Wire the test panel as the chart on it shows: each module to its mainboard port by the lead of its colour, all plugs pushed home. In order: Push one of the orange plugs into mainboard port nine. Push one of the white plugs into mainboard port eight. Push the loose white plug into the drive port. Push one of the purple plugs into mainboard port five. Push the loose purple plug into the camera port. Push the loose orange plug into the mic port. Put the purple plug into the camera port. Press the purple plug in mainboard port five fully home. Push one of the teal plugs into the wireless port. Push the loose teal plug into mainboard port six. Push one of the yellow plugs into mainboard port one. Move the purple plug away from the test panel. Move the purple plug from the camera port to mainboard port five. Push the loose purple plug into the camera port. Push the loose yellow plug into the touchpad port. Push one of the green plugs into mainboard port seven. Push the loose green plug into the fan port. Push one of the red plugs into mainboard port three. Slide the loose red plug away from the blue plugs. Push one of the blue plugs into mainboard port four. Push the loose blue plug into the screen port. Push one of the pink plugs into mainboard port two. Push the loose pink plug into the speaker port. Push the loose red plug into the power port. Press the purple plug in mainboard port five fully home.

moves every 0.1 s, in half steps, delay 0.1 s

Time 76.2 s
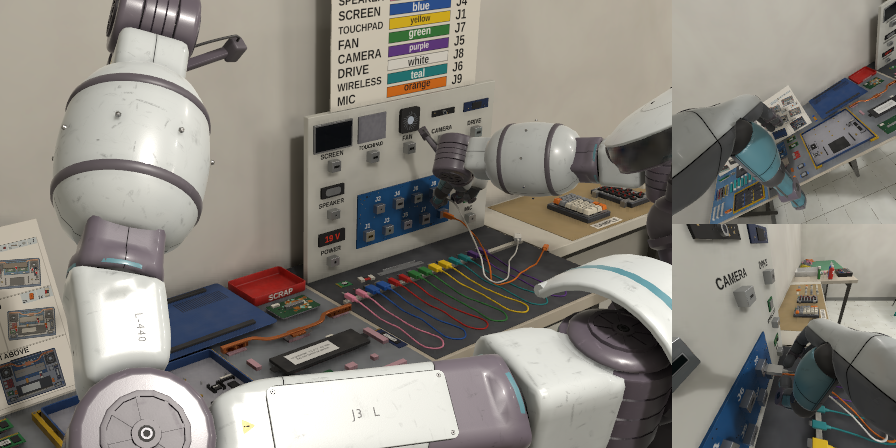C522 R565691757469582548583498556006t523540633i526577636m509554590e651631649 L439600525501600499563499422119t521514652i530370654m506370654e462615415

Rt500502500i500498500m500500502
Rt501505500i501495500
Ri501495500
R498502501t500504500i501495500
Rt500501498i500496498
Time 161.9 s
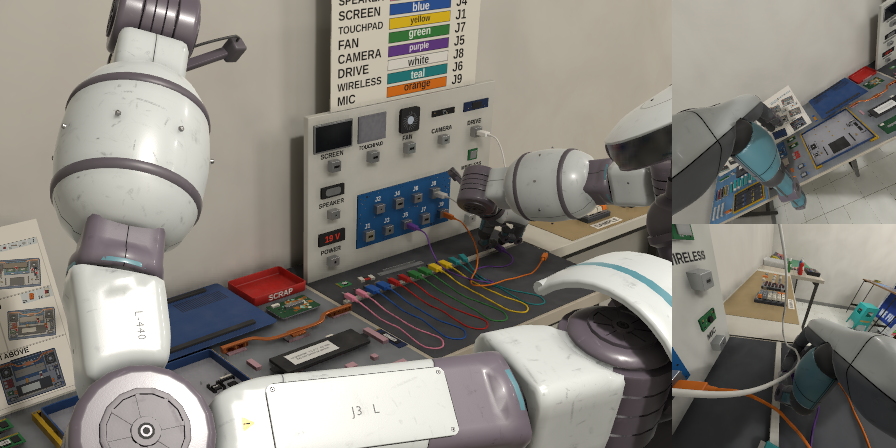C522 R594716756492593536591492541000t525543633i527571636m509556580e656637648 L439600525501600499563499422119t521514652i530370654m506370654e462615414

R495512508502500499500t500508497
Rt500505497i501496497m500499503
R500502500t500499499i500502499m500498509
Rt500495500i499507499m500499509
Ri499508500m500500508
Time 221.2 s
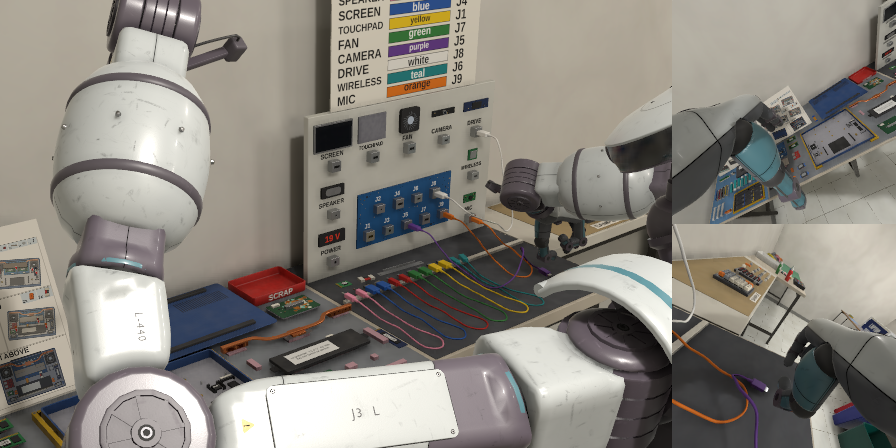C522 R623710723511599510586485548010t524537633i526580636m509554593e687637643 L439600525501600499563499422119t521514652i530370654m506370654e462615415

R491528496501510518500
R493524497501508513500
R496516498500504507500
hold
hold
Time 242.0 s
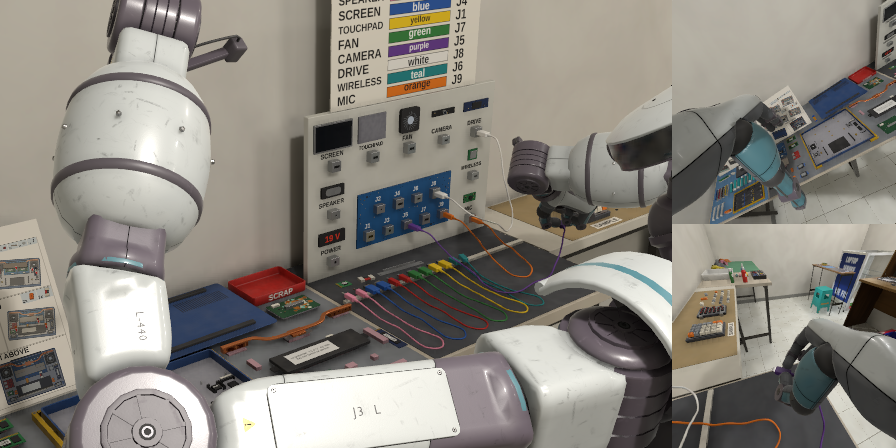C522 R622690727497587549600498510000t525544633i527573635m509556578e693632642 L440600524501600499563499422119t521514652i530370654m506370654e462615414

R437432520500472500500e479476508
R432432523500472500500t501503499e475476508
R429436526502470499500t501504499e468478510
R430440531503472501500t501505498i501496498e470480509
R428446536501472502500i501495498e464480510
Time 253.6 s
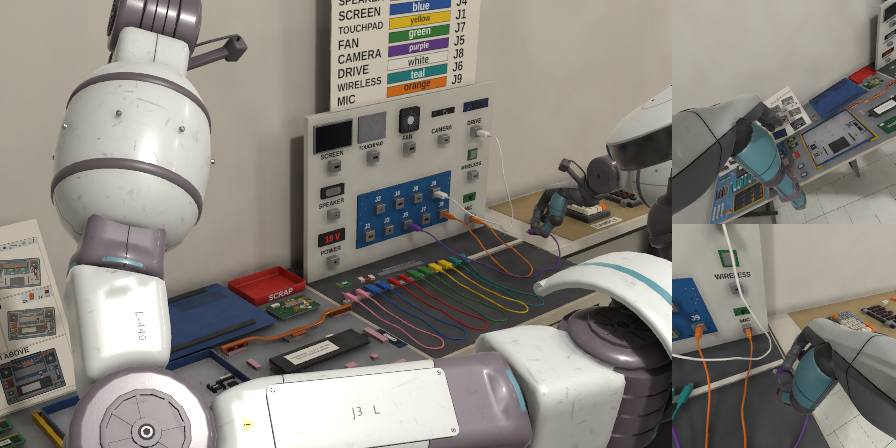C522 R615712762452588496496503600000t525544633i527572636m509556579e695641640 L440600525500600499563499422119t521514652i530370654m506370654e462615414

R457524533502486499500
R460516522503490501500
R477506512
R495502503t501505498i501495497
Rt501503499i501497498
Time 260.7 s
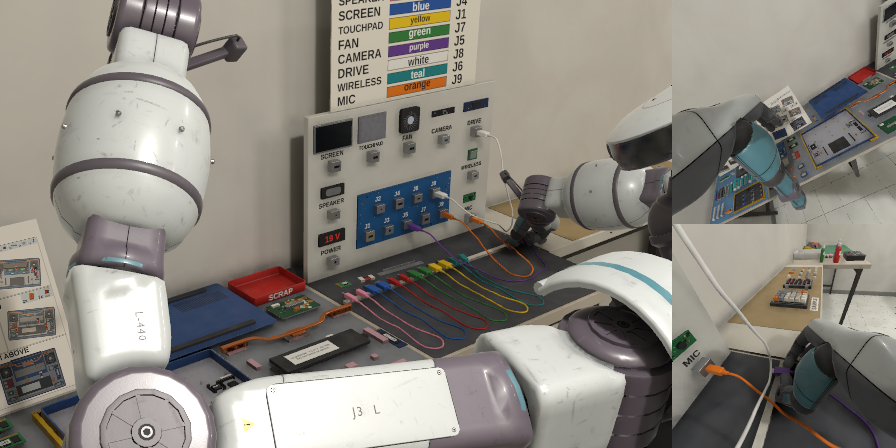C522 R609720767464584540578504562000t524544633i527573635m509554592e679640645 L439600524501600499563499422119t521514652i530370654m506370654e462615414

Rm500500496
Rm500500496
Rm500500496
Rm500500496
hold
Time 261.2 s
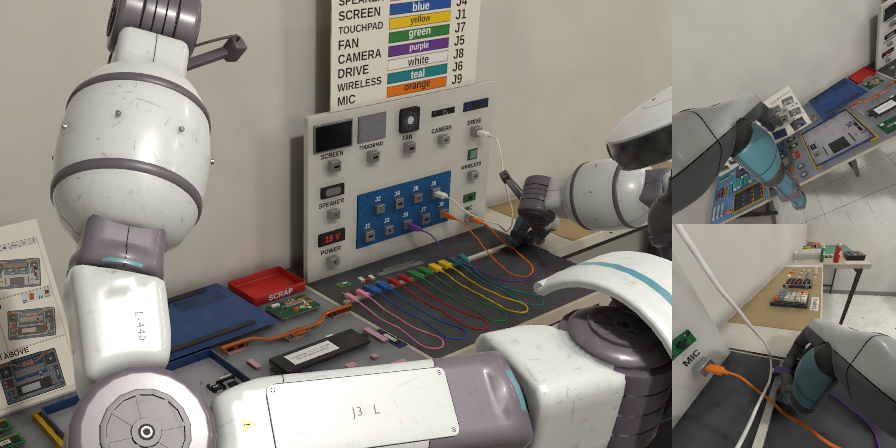C522 R609720767464584540578504562000t524545633i527572635m509553585e679640645 L439600524501600499563499422119t521514652i530370654m506370654e462615414

Rm500500496
hold
R500500500
R500496500m500502498
R500490500
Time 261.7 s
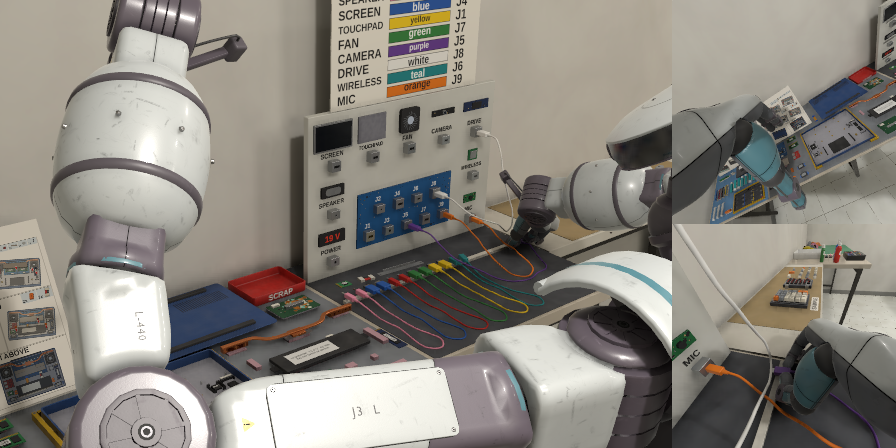C522 R609720767464584540578504562000t524545633i527572635m509553580e679640645 L439600524501600499563499422119t521514652i530370654m506370654e462615414

R501486497
R506486491
R515486482
R527490467
R539494453e566484481
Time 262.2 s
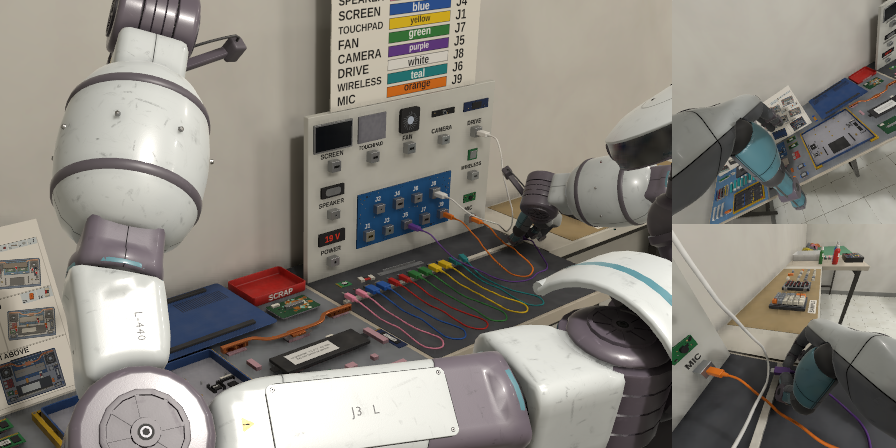C522 R611717764464584540578504562000t524545633i527572635m509555579e686638643 L439600525501600499563499422119t521514652i530370654m506370654e462615414

R547494443e572482480
R545490443e572484475
R532478460
R514460480
R504448488497502499500
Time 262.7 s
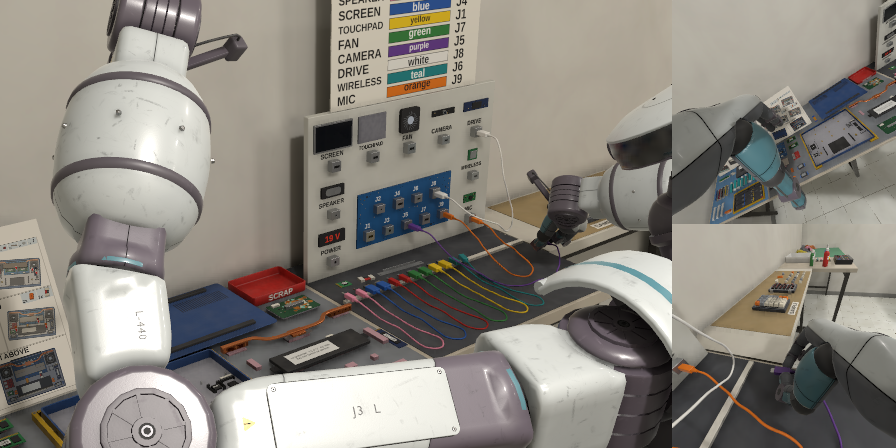C522 R621713752464584541578504562000t524545633i527572635m509555579e700634639 L440600524501600499563499422119t521514652i530370654m506370654e462615414

R499438487
R492430484e512476497
R483426480500502500500e506474499 Le500500500
R469424479e497480502
R457422479499502498500e485478507
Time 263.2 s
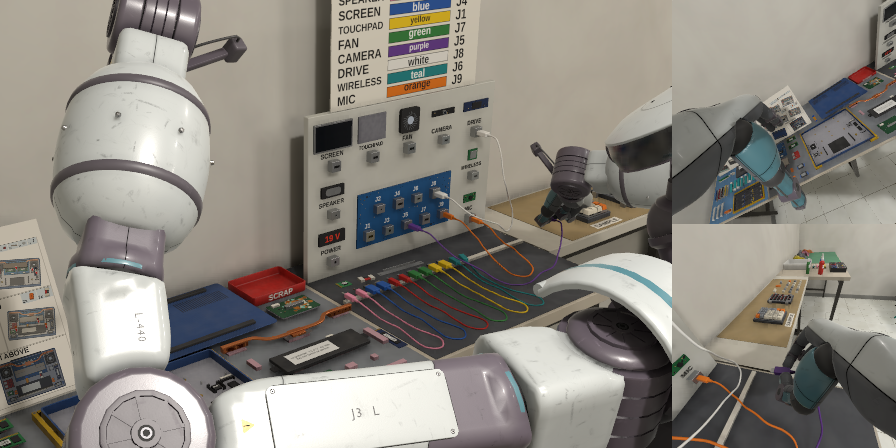C522 R620696747465584541580504561000t524545633i527572635m509555579e705629637 L440600525501600499563499422119t521514652i530370654m506370654e462615414

R444428478e472480512
R437426482499502498500e464476517
R434428484 Le499502503
R429430487499502498500
R423428497500504500500
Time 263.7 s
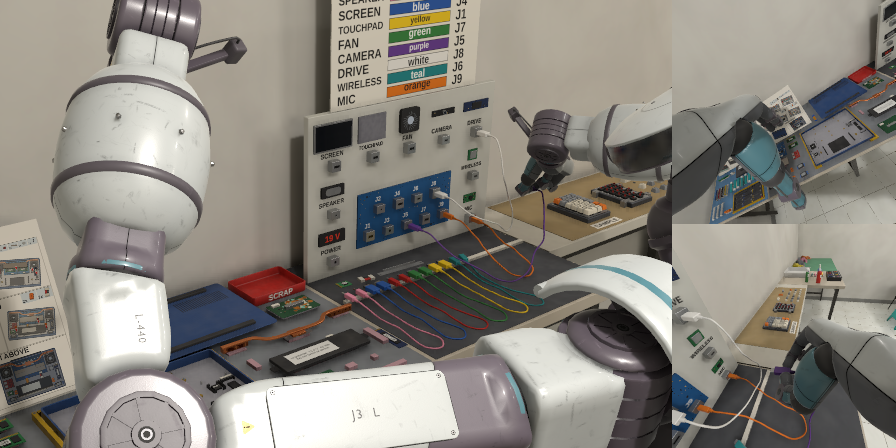C522 R606677742467585541580503559000t524545633i527572635m509555579e698623640 L439601525501600499563499422119t521514652i530370654m506370654e462616414

R422446503
R420452518500502500500
R424464532
R431476544500502500500
R438488549
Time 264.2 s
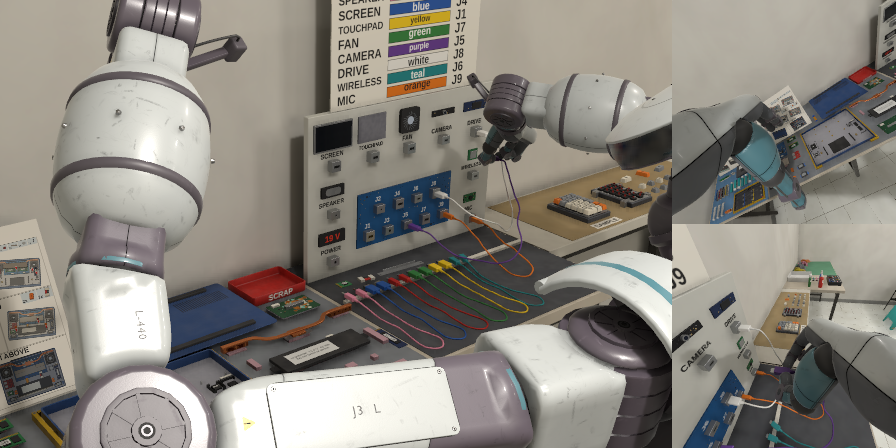C522 R585661745467585541582503557000t524545633i527572635m509555579e677618646 L439600524501600499563499423119t521514652i530370654m506370654e462615414

R447498551502502499500e413494511
R456502550502502499500 Le501502497
R464502545e430498505
R472508535502502499500 Le498508504
R483496522
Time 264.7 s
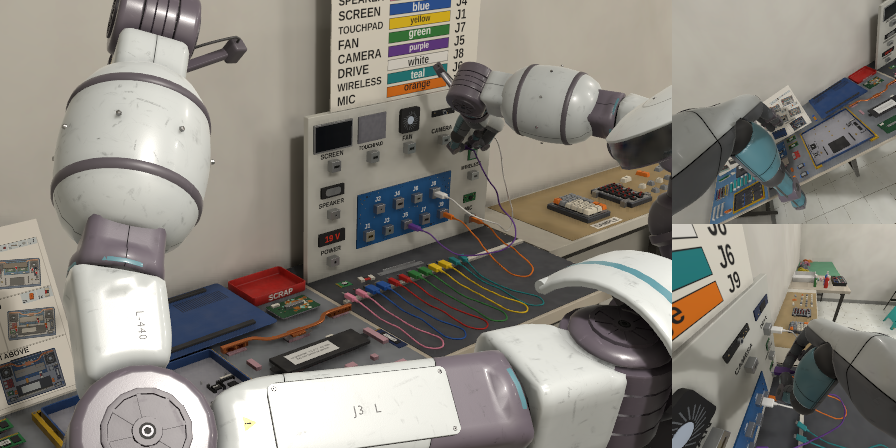C522 R571661758469586541583503556000t524545633i527572635m509555579e655617648 L439601524501600499563499423119t521514652i530370654m506370654e462614414

hold
hold
hold
hold
hold
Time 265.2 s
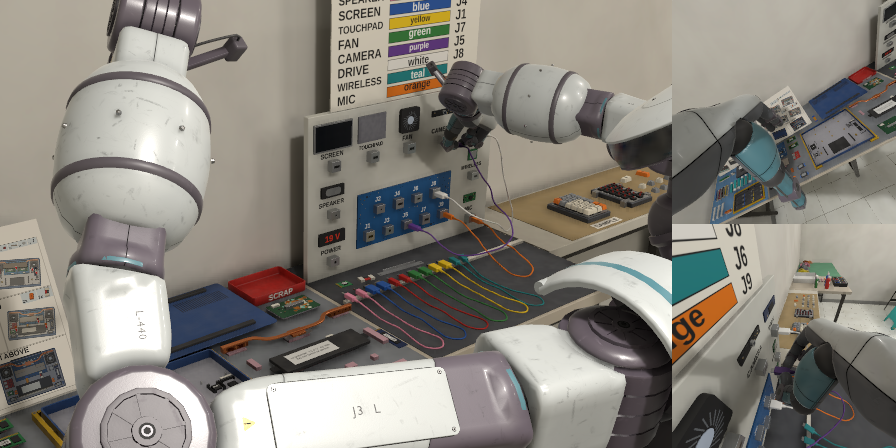C522 R569660761469585542583503556000t524545633i527572635m509555579e651617648 L440600524501600499563499422119t521514652i530370654m506370654e462615414

R498500501
hold
R497498502501502502500
R492494507504504502500
R491494508
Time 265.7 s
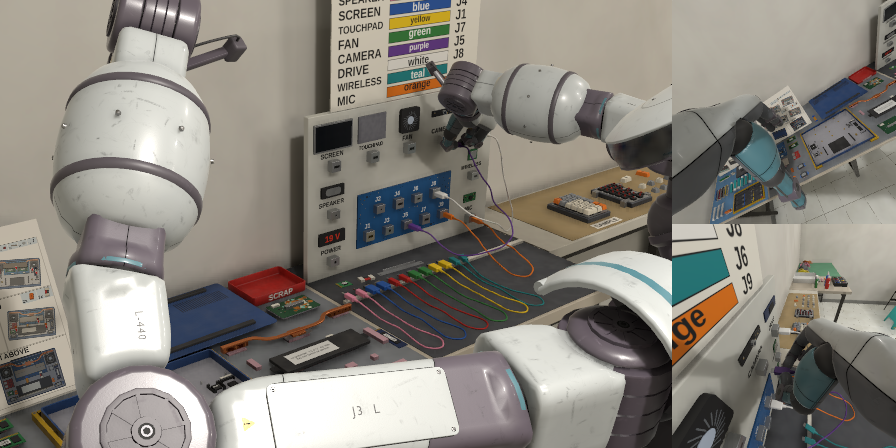C522 R568660761469585543584503555000t524545633i527572635m509555579e649617648 L440600524501600499563499422119t521514652i530370654m506370654e462615414

R491498508
R494500506501500502500
R498500504
R499500505
R499502505
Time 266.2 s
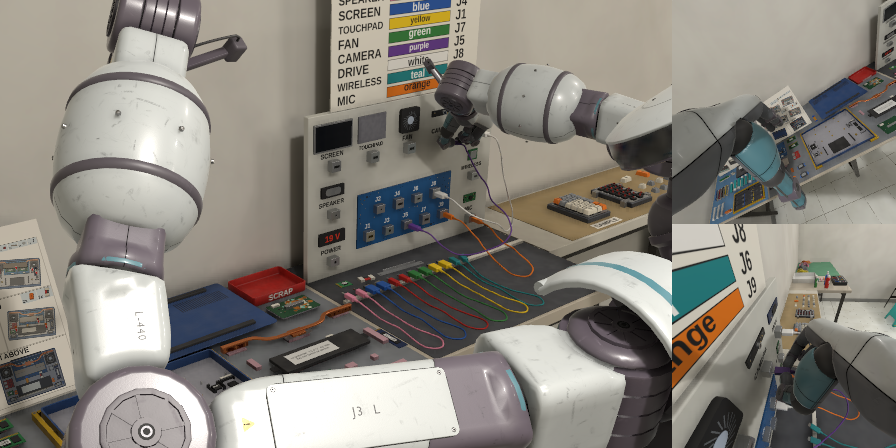C522 R567659762468584544584503554000t523545633i527572635m509555579e648618648 L440600524501600499563499422119t521514652i530370654m506370654e462615414

R499504505
hold
R500504504
R501506506
hold
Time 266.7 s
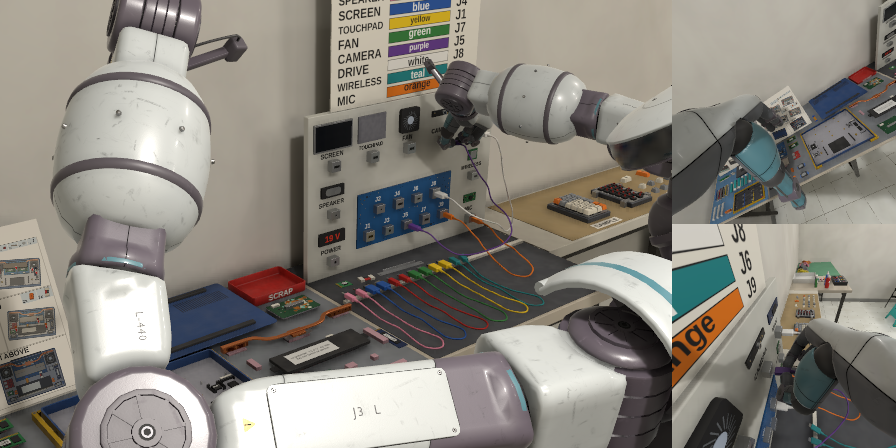C522 R567659763468584544584503554000t523545633i527572635m509555579e648618648 L440600524501600499563499422119t521514652i530370654m506370654e462615414

R499504505
hold
R498500504
R497500502
R494500501
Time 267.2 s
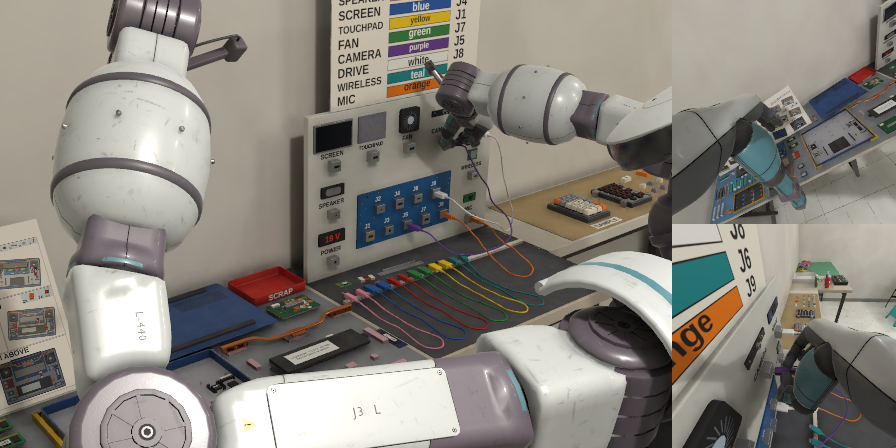C522 R567660763468584544584503554000t523545633i527572635m509555579e648618648 L440600524501600499563499422119t521514652i530370654m506370654e462615414

R492500502
R492500507
R492500507
hold
hold
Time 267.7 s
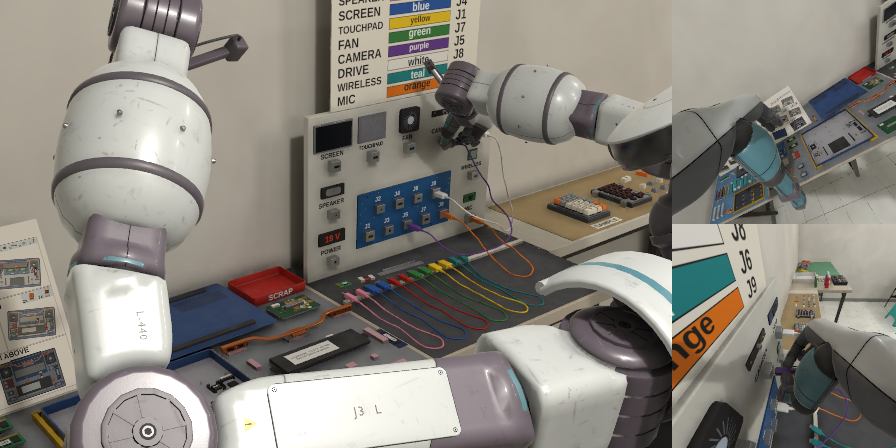C522 R567659763468584544584503554000t522545632i527572635m509555579e647618648 L440600524501600499563499422119t521514652i530370654m506370654e462615414

hold
hold
R493504504501502506500t505513494i503486493
R495504503505502511500t506517491i504482490
R496504505502496508500t506518491e513496502
R495502508500492504500
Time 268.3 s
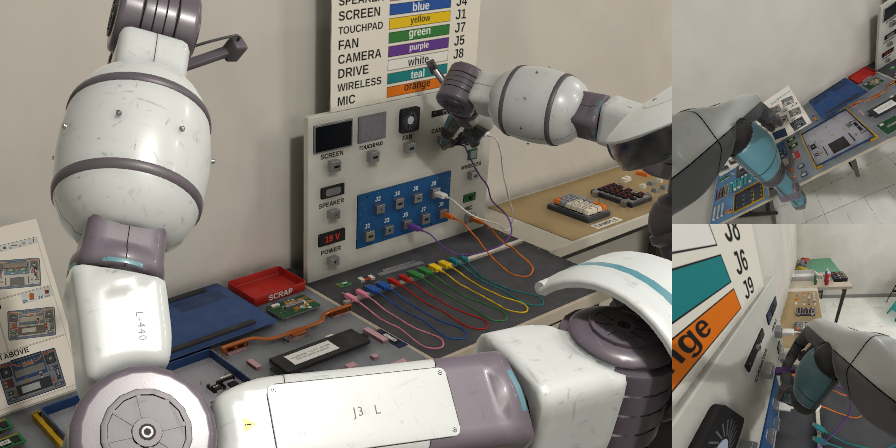C522 R567660763465582546584506553000t523545633i527572635m509555579e649619648 L440600524501600499563499422119t521514652i530370654m506370654e462615414

R494502509501494509500
R492506507499498514500
R490504506499508510500
R487504506500516500500
R485500507498512485500
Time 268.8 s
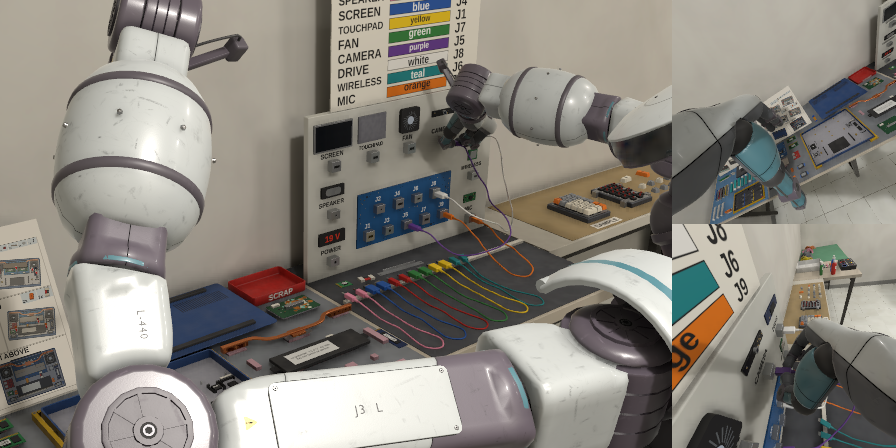C522 R567660764458578546583513554000t522545632i527572635m509555579e652619648 L440600524500600499563499422119t521514652i530370654m506370654e462614414

R486498508497504472500
R492498510497492476500
R493500511498484492500t504518491
R494504513500492507500
R493506511501502513500
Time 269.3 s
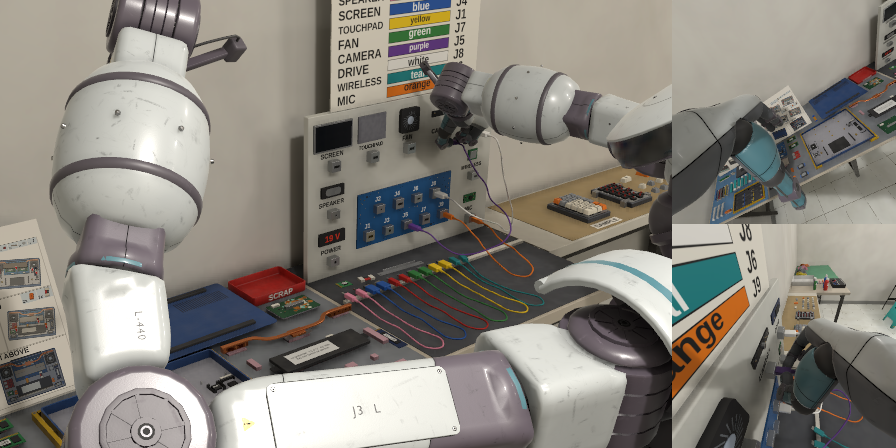C522 R566659764468583545584502555000t522545632i527572635m509555579e646618648 L440600524501600500563499422119t521514652i530370654m506370654e462614414

R492506510501504509500
hold
R492504510498500501500
R492504510
Rt504513494i503486493
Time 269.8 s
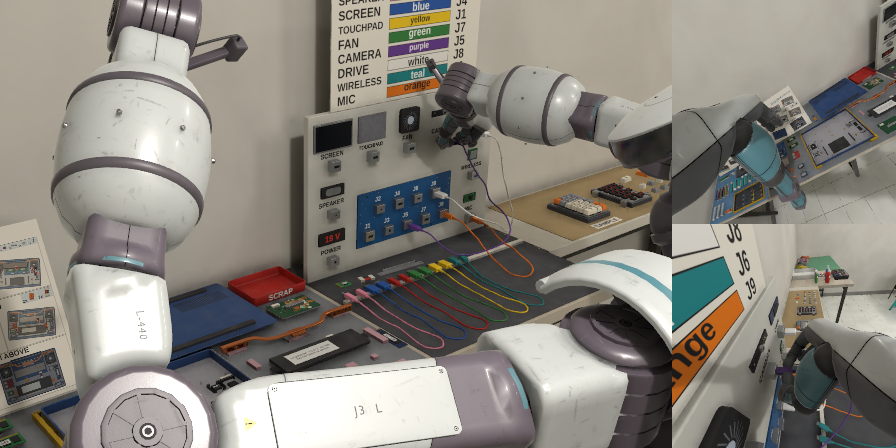C522 R566659765465581547585507553000t521546632i527572635m509555579e647619648 L440600524501600500563499422119t521514652i530370654m506370654e462614414

R494502506t502505498i501495498
R497500502t500499500i499500500
R498500501i499501500
R502502499t500499500
R506498491t501499500i500501500
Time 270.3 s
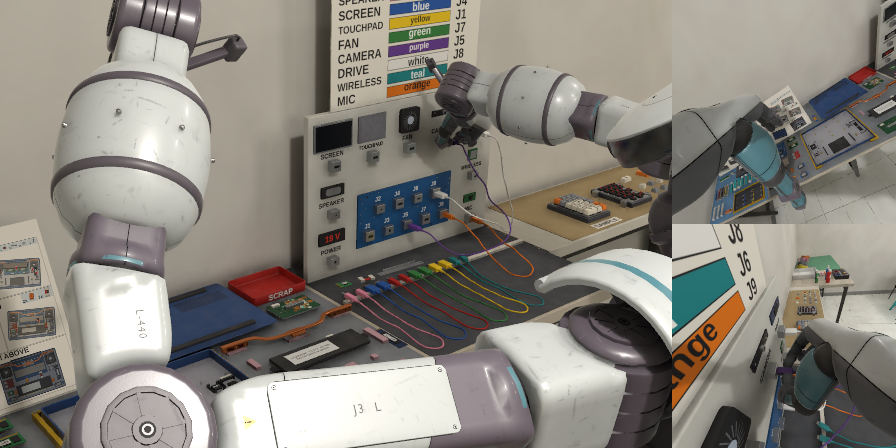C522 R565659765464581546584507553001t521544632i527574636m509555579e647619648 L439600524501600499563499423119t521514652i530370654m506370654e462614414

R513494483e526488501
R521486473t501495500i500504499m500500501
R529480466t501498500i500501499m500499504
R531484462500498500500t501496501i499504500m500499506
R531492462t501496501i499504500m500499508
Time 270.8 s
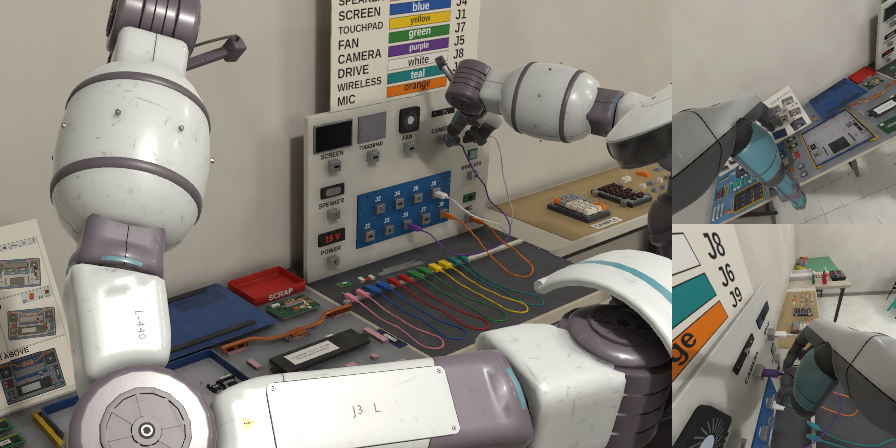C522 R571656758464581547584507553005t522541632i527577635m509555581e656617648 L439600524501600499563499422119t521514652i530370654m506370654e462615414

R535498458499498498500t501496501m500500508
R539498448499496498500m500500507e572498491
R543504439499496498500t501498500e579498487
R540510431499496498500t501499500e573500486
R530524426499494498500m499500501e566504486
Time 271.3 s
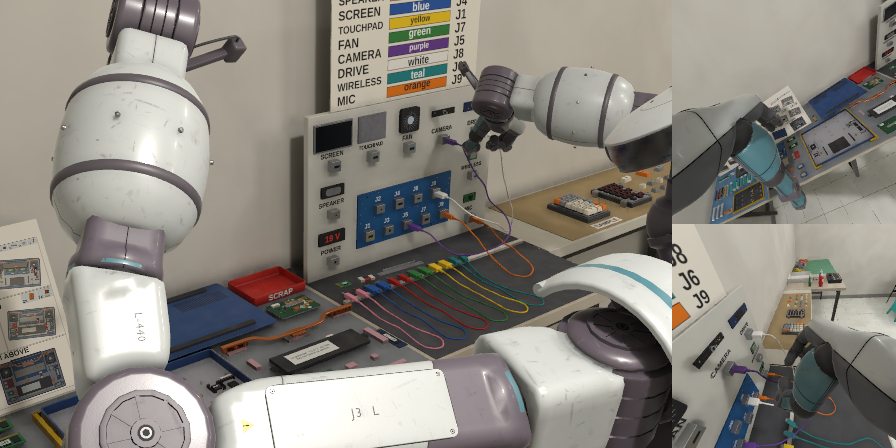C522 R581656744464581546583505555011t524536633i526581635m509554592e674617647 L439600525501600499563499422119t521514652i530370654m506370654e462615414

R517544424499494498500
R500564430498494497500
R482572439501494497500
R468582447501496497500e490524503
R459584459499496498500e476522507
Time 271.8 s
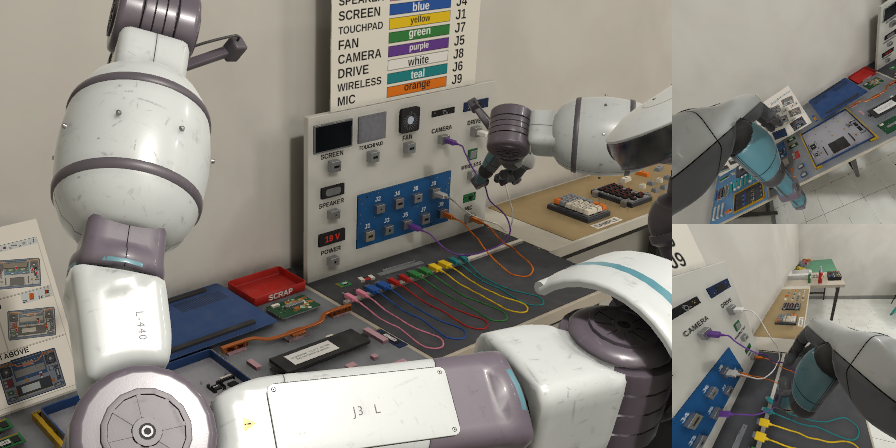C522 R581673724463581546580503560012t524536633i526581635m508554592e686623644 L440600525501600499563499422119t521514652i530370654m506370654e462615414

R446580481499494498500e460526510
R441576503501494497500e444530513
R437564527501494497500e431522514
R438554545e426520512
R443536556502496499500e431518509
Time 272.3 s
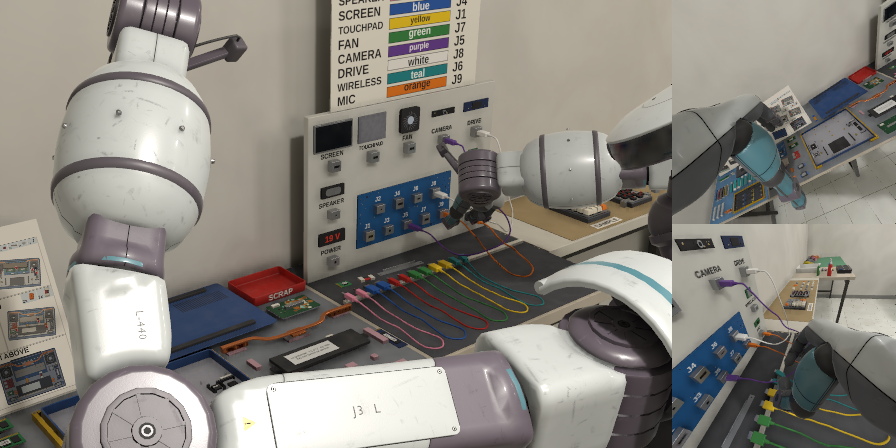C522 R565692727463582544577501563012t524536633i526581635m508554592e670629647 L439600525501600499563499422119t521514652i530370654m506370654e462615414

R448530557502496499500e431516507
R454522556502496499500e435514504
R459516553502496499500e443512502
R466516544502496499500e449512501
R472512535
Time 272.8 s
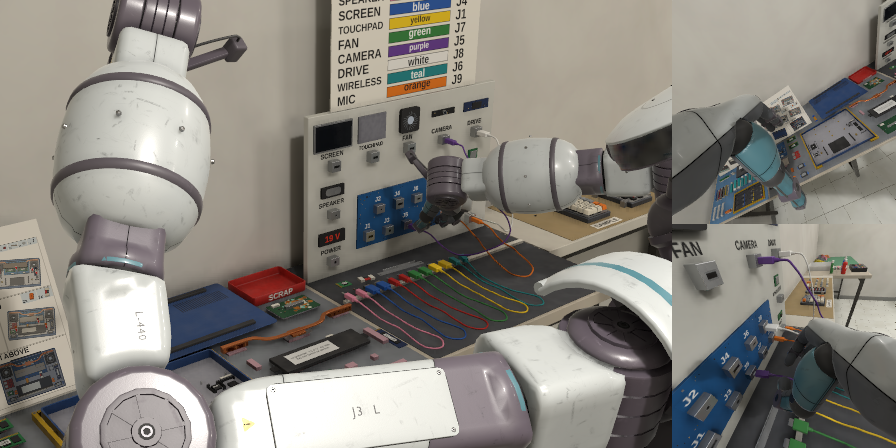C522 R553699741463583542575499567012t524536633i526581635m508554592e652633648 L439600525501600499563499422119t521514652i530370654m506370654e462615414

R485504521
hold
R501496502
hold
hold
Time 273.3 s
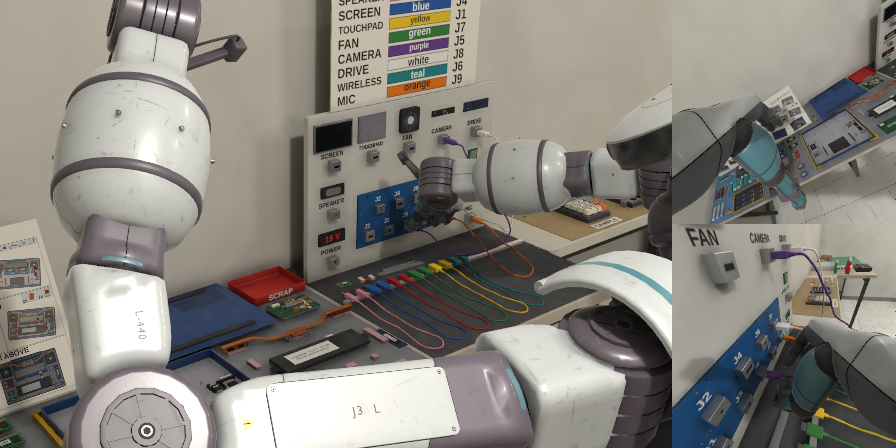C522 R551699743462582543575499567012t524536633i526581635m508554592e649634648 L440600524501600499563499422119t521514652i530370654m506370654e462615414

hold
R493508511502494499500
R488514519502490499500t500501500i500499500
R487520517
R491520512500498500500
R492516507i500499500
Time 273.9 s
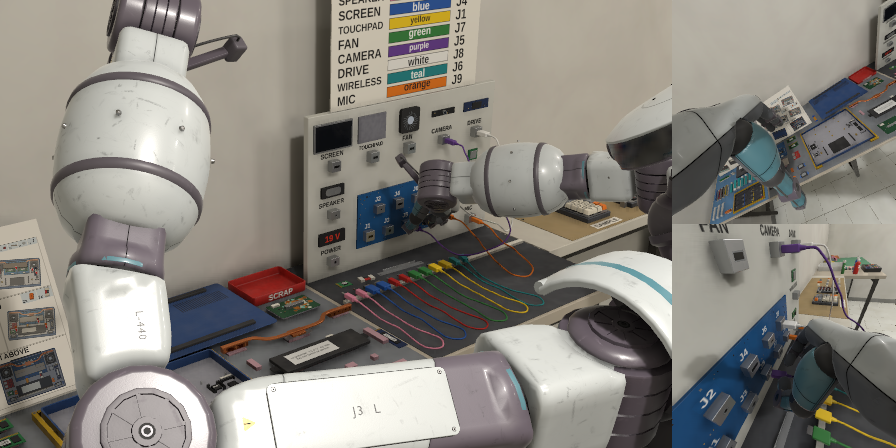C522 R548703747461582542571499570011t524536633i526580635m508554592e646636648 L439600525501600499563499423119t521514652i530370654m506370654e462615414

R498510504t501504499i501496499m500500498
Rt501507497i501493497m501500496
Rt500499500i500500501m500500501
Rt499498501
Rt499499502i500499502
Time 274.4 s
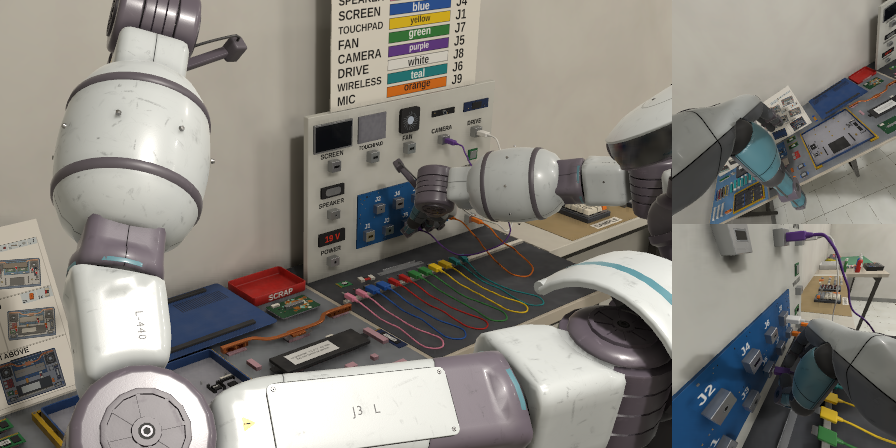C522 R548705747461582541571499570004t525541632i527576633m509554590e645637648 L439600525501600499563499422119t521514652i530370654m506370654e462615414

Rt500504501i501495500
Rt500505500
Rt500505500i500495500
Ri500495500
Rt500501499i500498499
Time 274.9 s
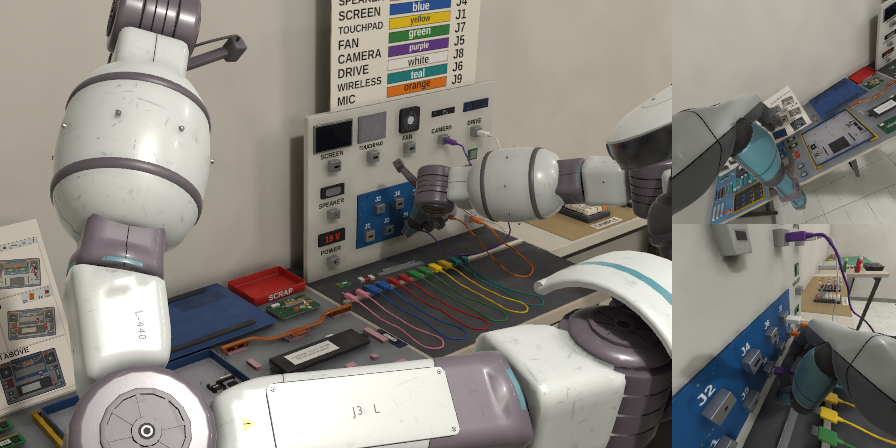C522 R548705747461582542571498570000t524543634i527573636m508554593e645637648 L439600525501600499563499422119t521514652i530370654m506370654e462615414

Rt501505496i501494496m500500497
Rt502510494i502490494m501499496
Rt501511494i502490494
Rt501511495i502489494m500500496
Rm500500496
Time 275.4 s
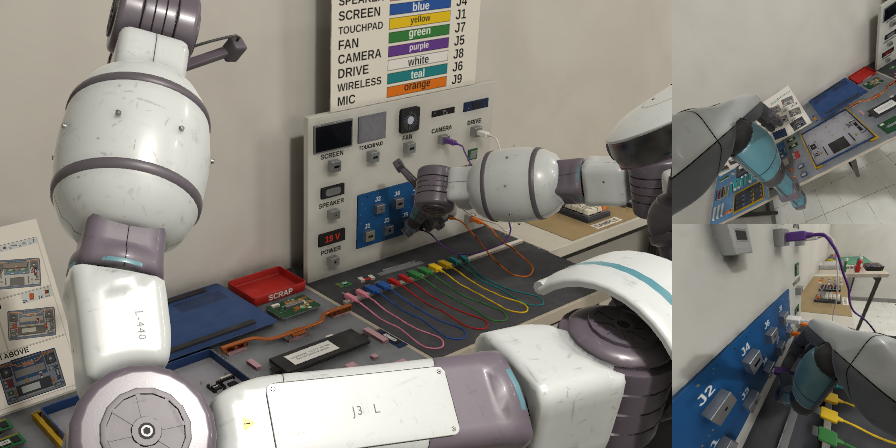C522 R548705747461582542571498570000t524544632i527572635m509553589e645637648 L439600525501600499563499422119t521514652i530370654m506370654e462615414

Rm500500496
Rm500500496
hold
Rm500500496
hold
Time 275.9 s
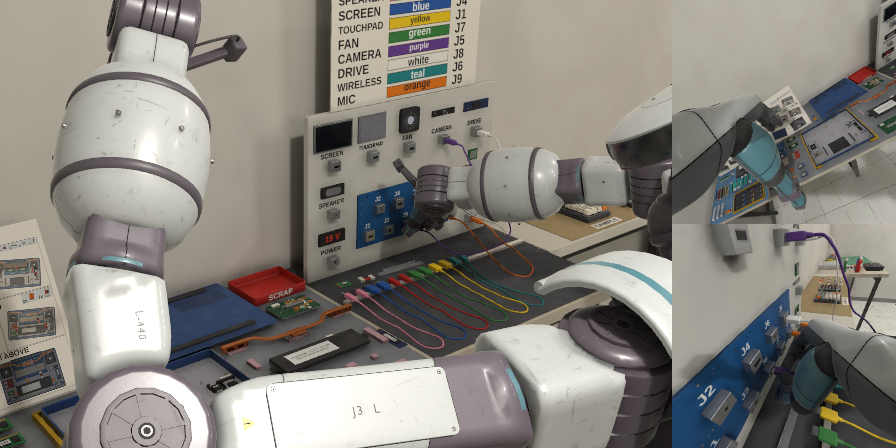C522 R548705747461582542571498570000t524544632i527572635m509554583e645637648 L439600525501600499563499422119t521514652i530370654m506370654e462615414

hold
R499498498m500502498
hold
hold
hold
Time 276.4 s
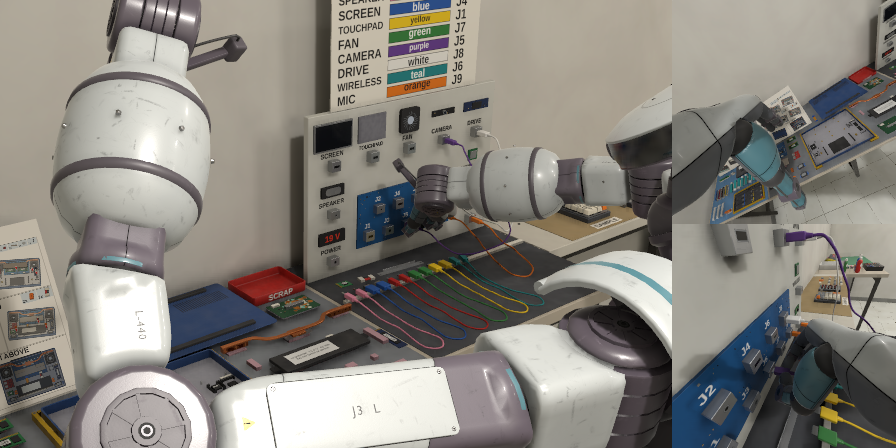C522 R547704747461582542571499570000t524544632i527572635m509555579e645637648 L439600525501600499563499422119t521514652i530370654m506370654e462615414

R497502499506508506500t502513494i503486493
R495504499511514510500t502517491i504483490
R494504501507506508500t502518491i503482489e491502501
R496502505502496503500
R497502507501494509500i504481489
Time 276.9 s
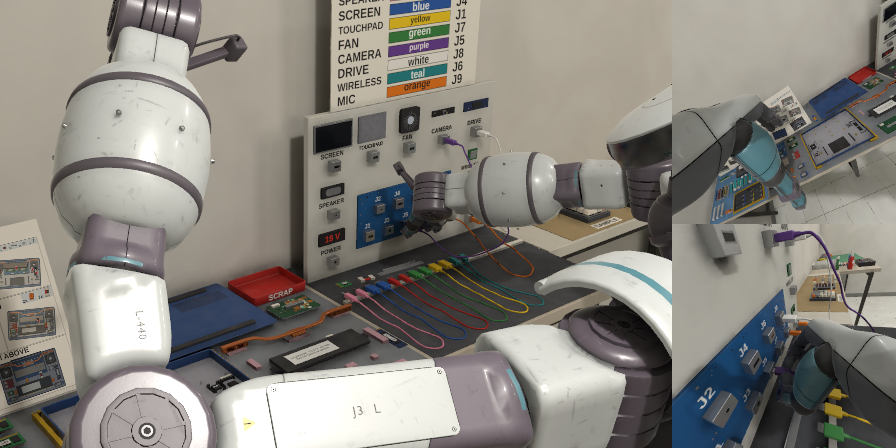C522 R547705748459578547575499566000t523545632i528572635m509555579e644638647 L440600525501600499563499422119t521514652i530370654m506370654e462615414

R493504504501498513500t503517492
R490504503500508512500t504517492
R489504502498516501500
R488500503497512483500
R489496505498504473500
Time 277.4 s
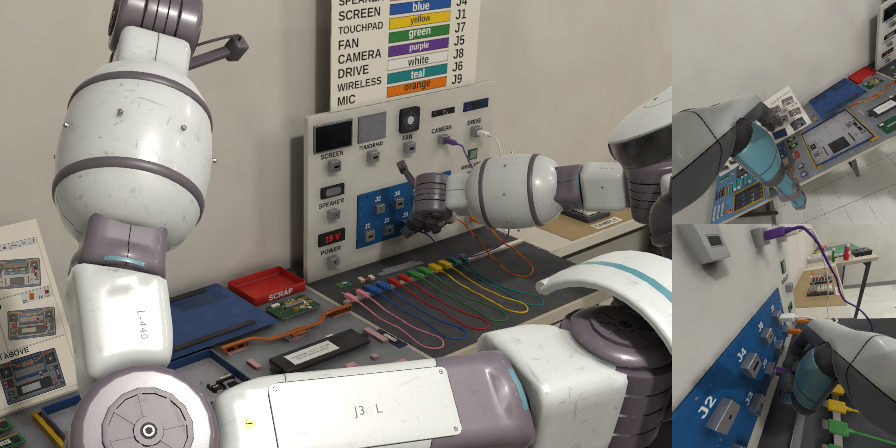C522 R547705748460577550579501562000t522545632i527572635m509555579e642639647 L440600524500600499563499422119t521514652i530370654m506370654e462615414

R491498508499496487500
R492502510500492504500
R492504510501494509500
hold
hold
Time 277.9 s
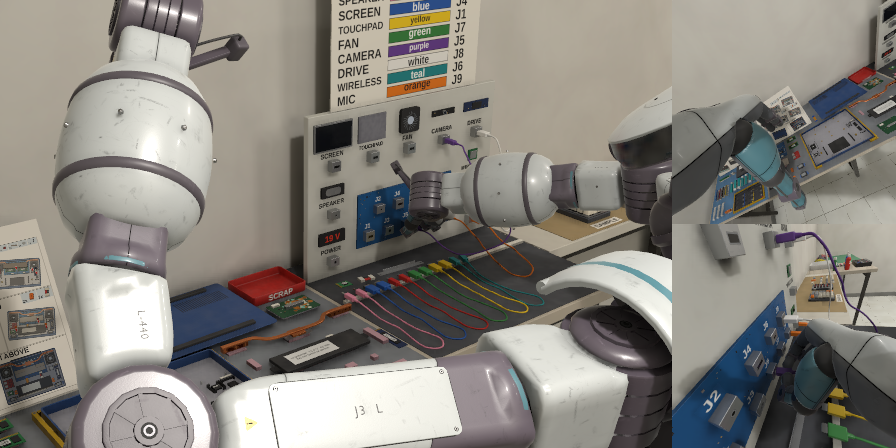C522 R546705748460578549577499564000t521545632i527572635m509555579e642639647 L440600524500600499563499422119t521514652i530370654m506370654e462615414

hold
R491502505
hold
R489502505
R486502504
R485502502t507517492
